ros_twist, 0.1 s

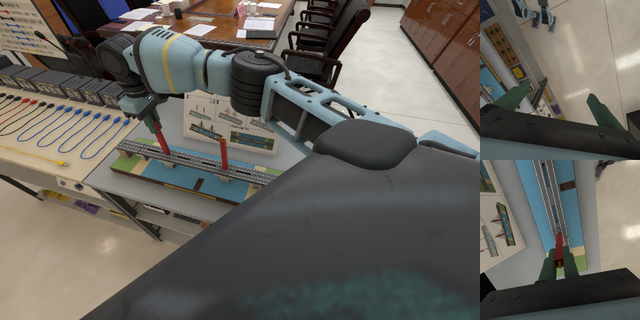R 630 -110 1010, 0 0 -100, -58 81 0, 13. L 358 304 1181, 0 0 -100, 0 100 0, 110. Base. Head -38 51. Camera 124 -47 1392, 50 -39 -78, -61 -79 0

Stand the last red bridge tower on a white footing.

right_twist: {linear: {x: -0.002, y: -0.001, z: -0.016}, angular: {x: 0.00, y: 0.00, z: 0.00}}
right_gripper: {position: 0.000}
left_twist: {linear: {x: 0.000, y: 0.000, z: 0.000}, angular: {x: 0.00, y: 0.00, z: 0.00}}
left_gripper: {position: 0.110}
cmd_vel: {linear: {x: 0.000, y: 0.000}, angular: {z: 0.00}}
head: {pan: 0.00, tilt: 0.00}
